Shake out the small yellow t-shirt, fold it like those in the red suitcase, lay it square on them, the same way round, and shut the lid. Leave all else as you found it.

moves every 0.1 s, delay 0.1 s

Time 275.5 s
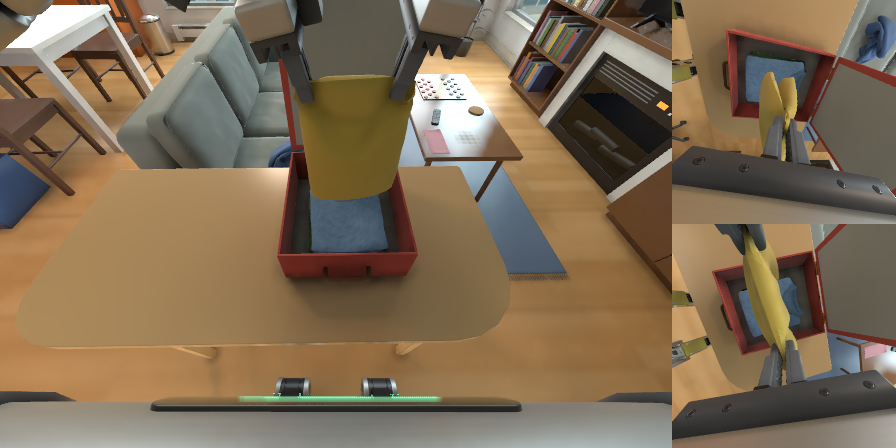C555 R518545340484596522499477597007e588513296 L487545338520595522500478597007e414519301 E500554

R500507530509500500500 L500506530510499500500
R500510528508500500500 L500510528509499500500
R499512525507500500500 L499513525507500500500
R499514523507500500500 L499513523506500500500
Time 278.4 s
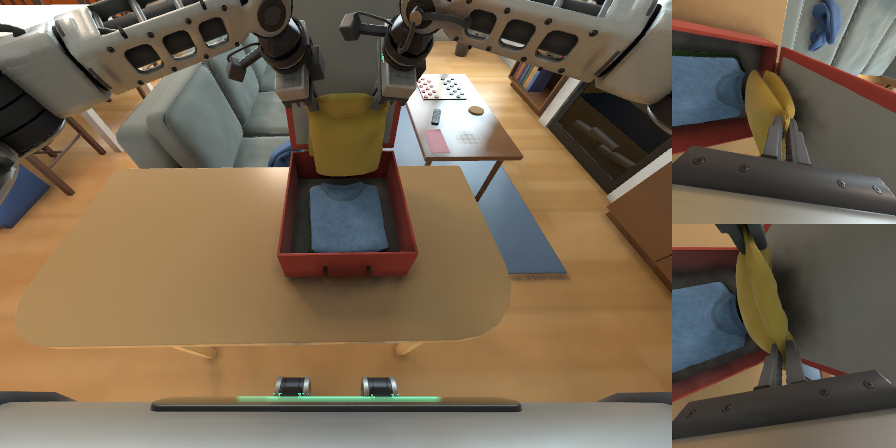C555 R517566371484586549499450587007e583525301 L486566369521585549500450587007e416530302 E500554

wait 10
R500507497 L500507497
R501514495e505504498 L500514494
R501518494500500501500e507506497 L500518493500499500500
R501517492e507506497 L501517493
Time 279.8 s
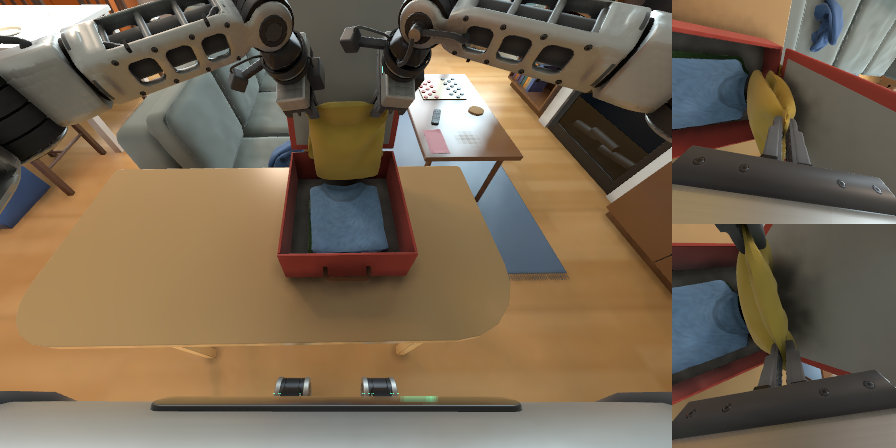C555 R517572370484585549500450587007e584528300 L486572368520585549499450587007e415533302 E500554

R501516488 L501517489
R501514485 L501515485
R500514483 L501514482
R500514483 L501514482
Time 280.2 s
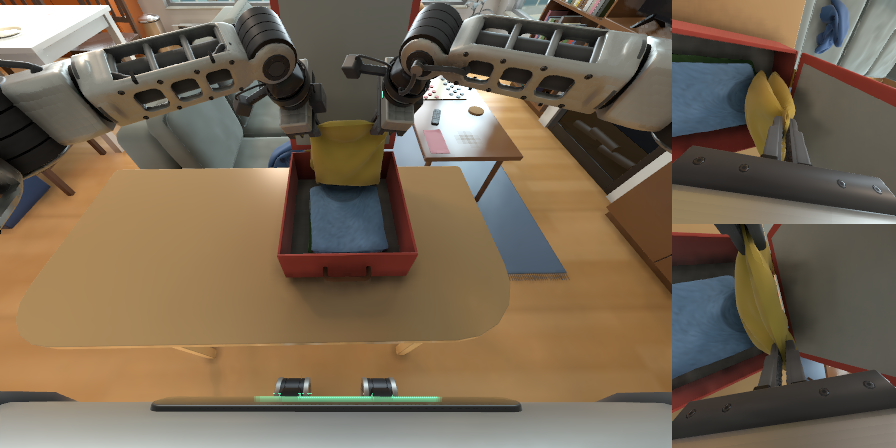C555 R517578363484585549500450587007e588530298 L487578362520585549499450587007e412536300 E500554

R501517482 L501517482
R501519480 L501519481
R501519480 L501520480
R501520480 L501519480
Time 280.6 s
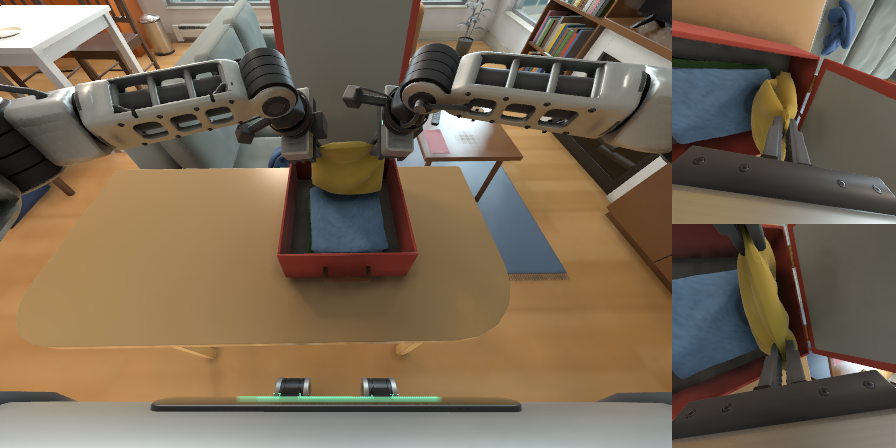C555 R518586355484585549500450587007e591534296 L487586353520585549499450587007e409541299 E500554

R501518482499500500500 L501518482
R501517484 L501517484499500500500
R501516485499499500500 L500517485498500500500
R501516485498499500500 L500516485498500500500
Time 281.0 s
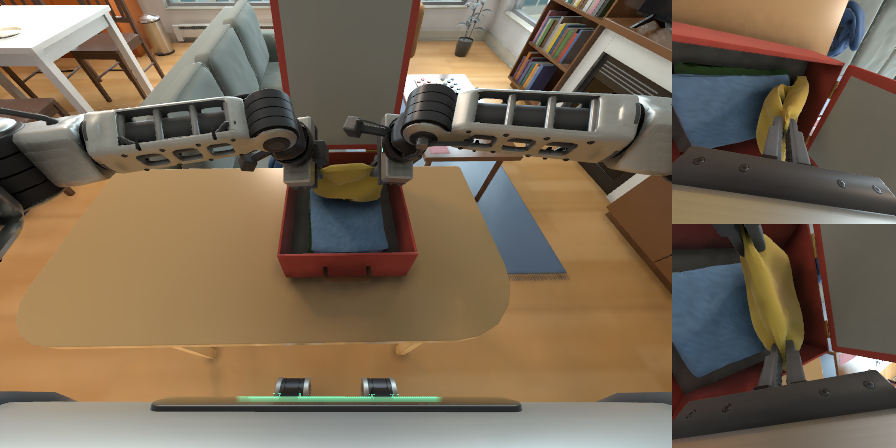C555 R518595347483586548499452587007e594537294 L488595345520586548499452587007e408545297 E500554

R501515485498500500500 L501515485
R500516485 L501515485498500500500
R501515486498500499500 L501516486497500500500
R501515486497500500500 L501515487497500500500
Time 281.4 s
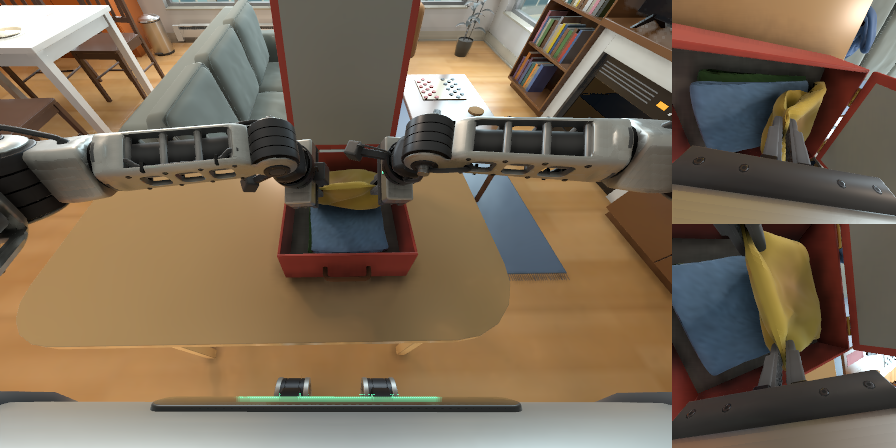C555 R519601341484588546499454589007e595541293 L488601339520587545499454589007e407548295 E500554

R501515487497500500500 L501515487497500500500
R500514487497500500500 L501514487497500500500
R500514487497500500500 L500514486497500500500e499504498
R501514487497500500500 L500514487497500500500
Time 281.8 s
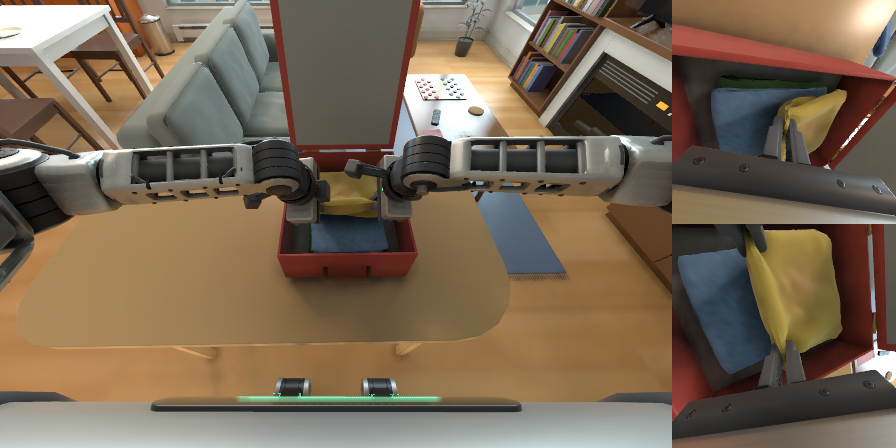C555 R519607335484589541500458591007e595544292 L488607333520589541499458591007e407551294 E500554

R501513488497500500500e501502499 L501512489497500500500
R501511489497500500500 L501511490497500500500
R500509491497500500500 L500510490497500500500
R501510490496500500500 L500510490497500500500
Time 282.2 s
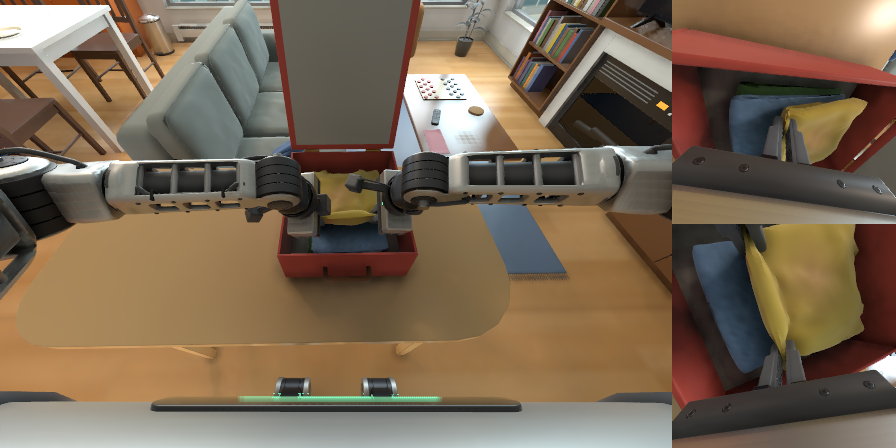C555 R519612331484591537500462593007e596545291 L489612329520591537499462593007e407553294 E500554

R500510490497499500500 L501510490497500500500
R500509491497499499500 L501509491497500500500
R501506494 L501506494
hold
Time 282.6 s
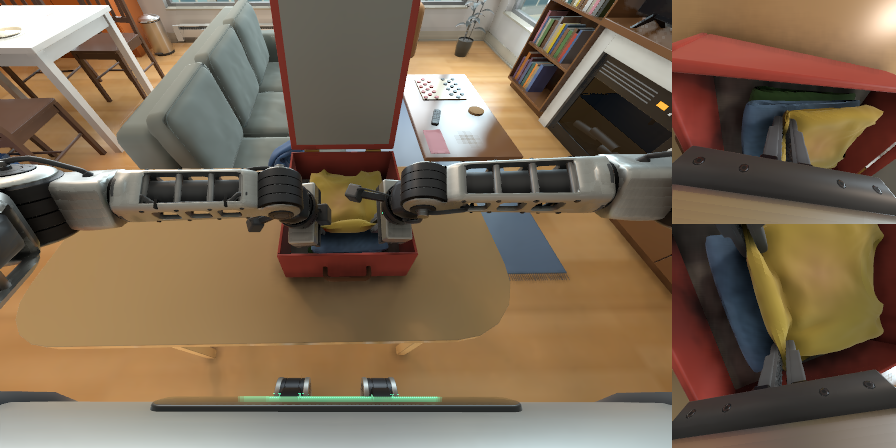C555 R519615328484593534499465594007e596546291 L489615326520592535499465594007e407555293 E500554

L500503498
R500503499
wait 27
R500502496498501500500 L499501495498501500500
R500501494 L499500493497501500500
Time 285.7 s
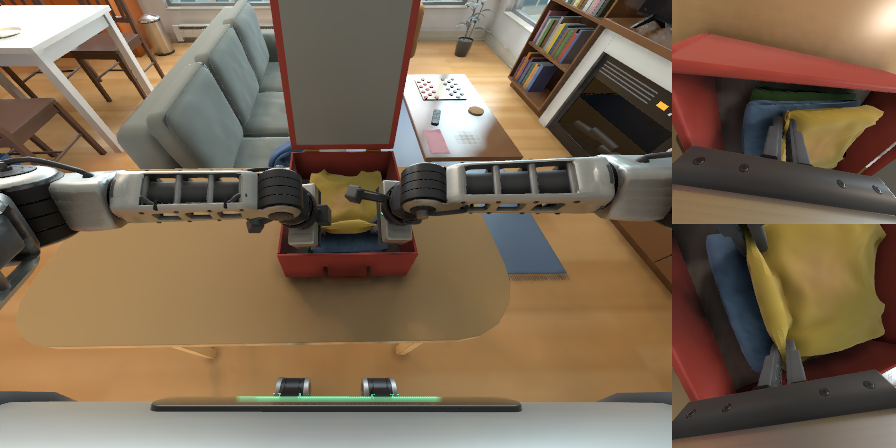C555 R519615327484593534499465594007e596546291 L489615325521592534499465594007e407555293 E500554

R500501492 L499500493
R500502492 L499501494
R500502493 L499502493
R501502494 L500502494
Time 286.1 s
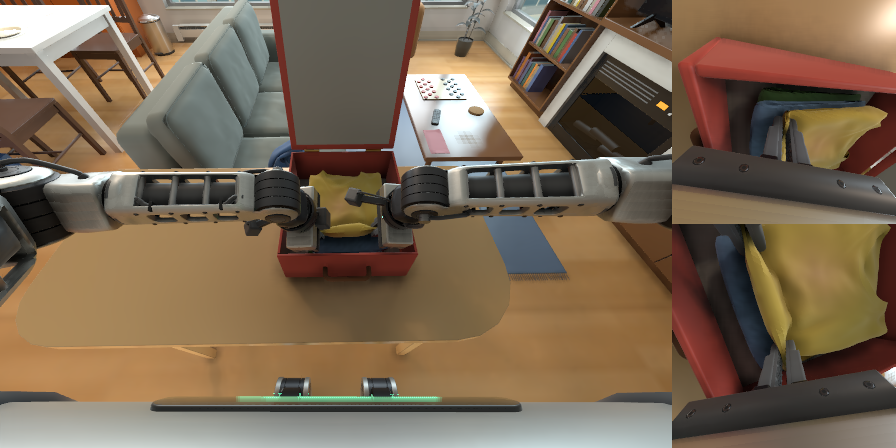C555 R519615325484593534500466594007e596546290 L488615322521592533500466594007e406555292 E500554

L500502496
hold
R500502498
hold
L500501499
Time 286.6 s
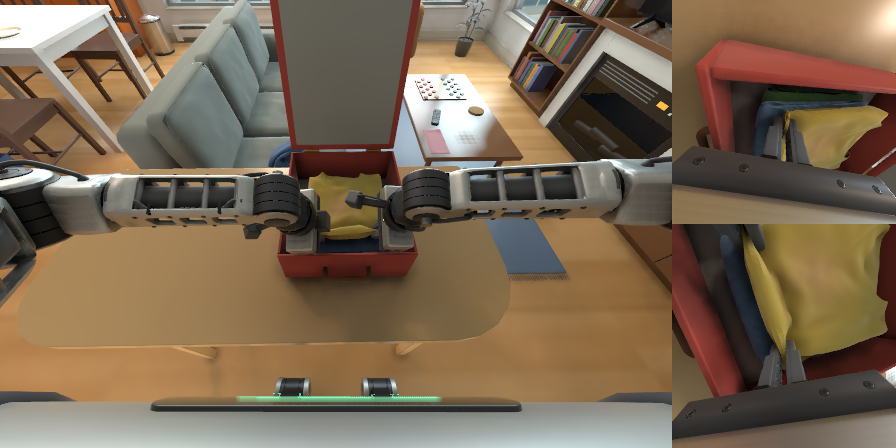C555 R519615324484593534500466594007e597547290 L489615322521592533500466594007e406555292 E500554

hold
R500502498498501500507 L500501499499500500507
R500501497496501500500 L500500498497500500500
R500499496495500500518 L500498498496500500514
R500497497495500500500 L501496498496500500500
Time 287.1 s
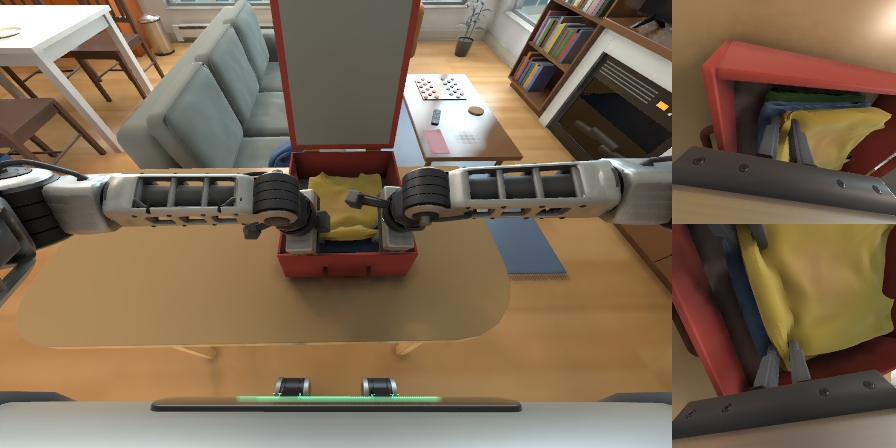C555 R519615322484594530500470595028e596546290 L489615321521593530500470595028e406555292 E500554

R500496497495500500500 L501495497495500500500
R500493496494500500500 L500493496494500500500
R500491495494500500500 L500491496494500500500
R500490495493500500500 L500490496493500500500
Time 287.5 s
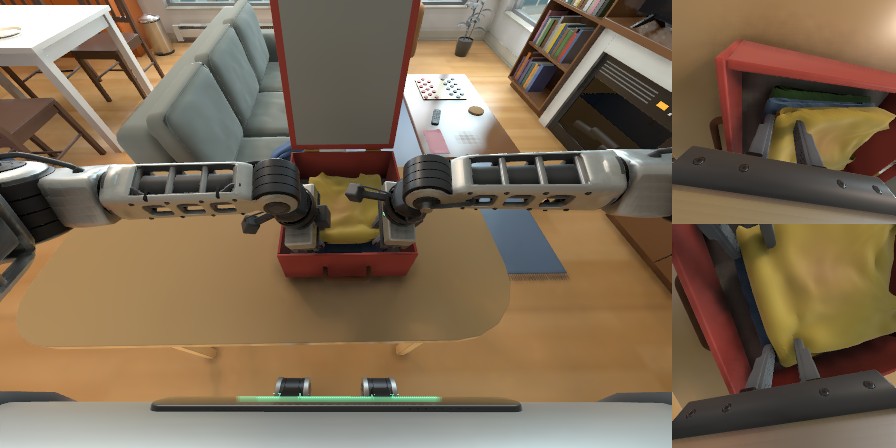C555 R519612321484596522500478598028e596544291 L489612319521595522500478597028e406553293 E500554

R500487495493500500500 L500488495493500500500
R500483496494500500500 L500483496494500500500
R501480497495500500500 L500480496495500500500
R500479497496500500500 L501479496496500500500
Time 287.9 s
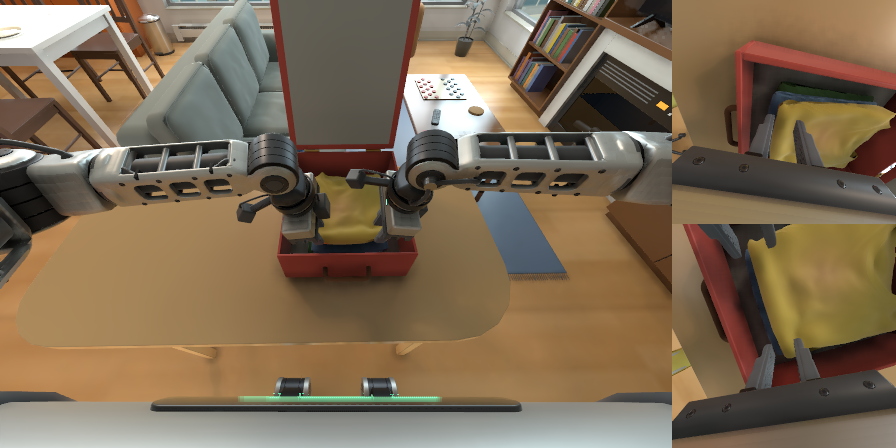C555 R520604319484598512500488599028e597541291 L489603317521597512499487599028e407550295 E500554

R502478498496500500500 L498478498496500500500e500486504
R509477501497499501500 L491477503497500499500
R515476504499500502500 L485476507499500498500
R517476505499500502500 L483476507499500498500
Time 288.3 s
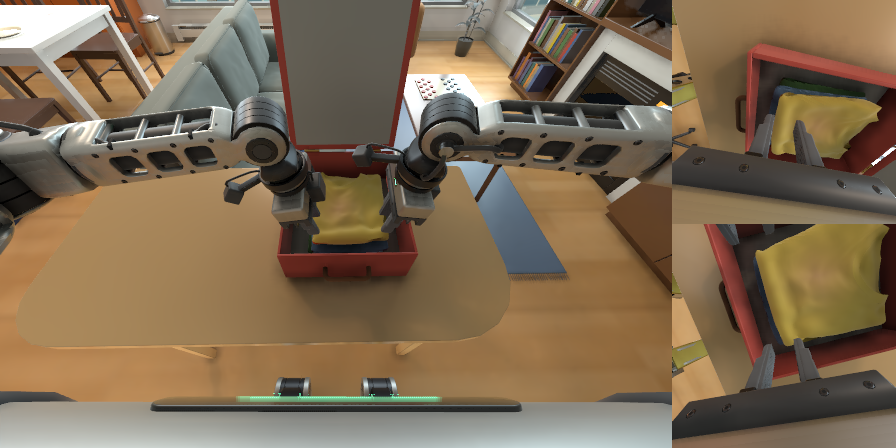C555 R524593319482598509500491600028e600536290 L484593318523597509499491600028e403544294 E500554

R517476505499500502500 L482475508499500498500
R517476506499500502500e515486488 L482476508499501498500
R515478505499499502500 L484479507499501498500
R509488503 L491488504
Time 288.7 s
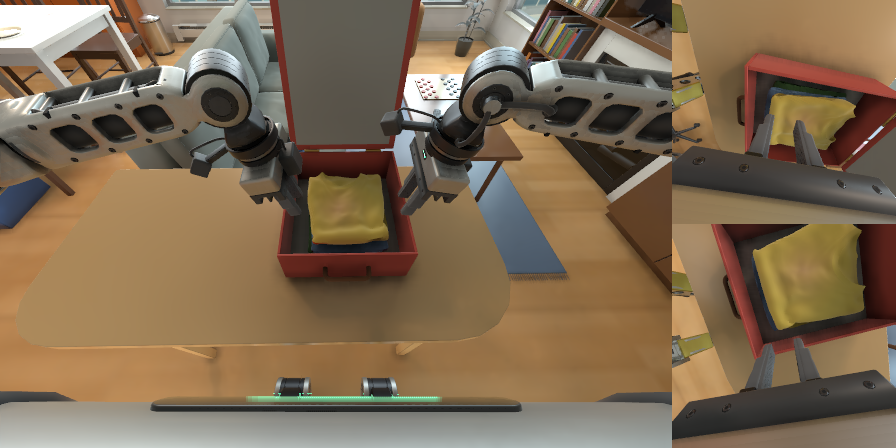C555 R530584321479598507500492600028e606531285 L478584321526596508500492600028e397539291 E500554

R503497501500500500500
hold
hold
E500496
L500500500 E500481
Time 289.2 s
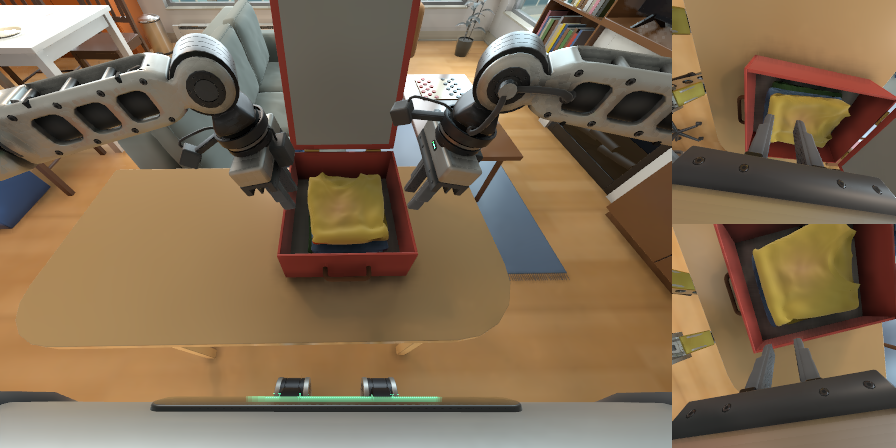C555 R531583322479598507500492600028e606530284 L477583321526596508500492600028e396539291 E500554

E500461
E500452
E500462
hold
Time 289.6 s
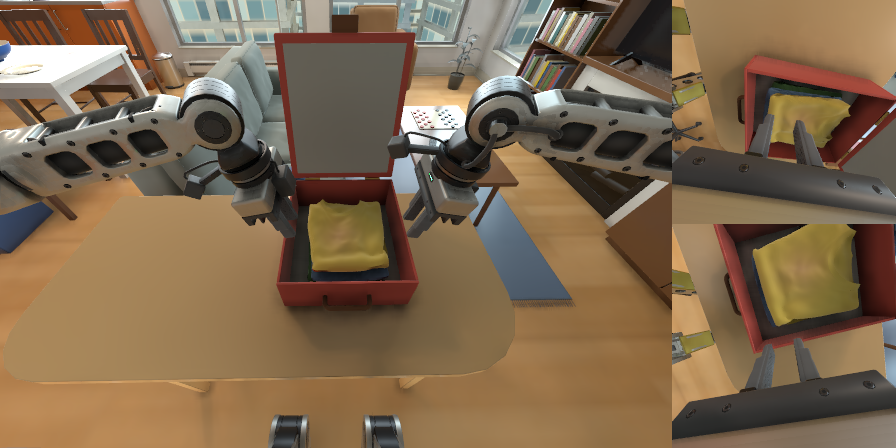C545 R531587320479598507500492600028e606534282 L477587319526596508500492600028e396543289 E500545

hold
hold
hold
hold
hold
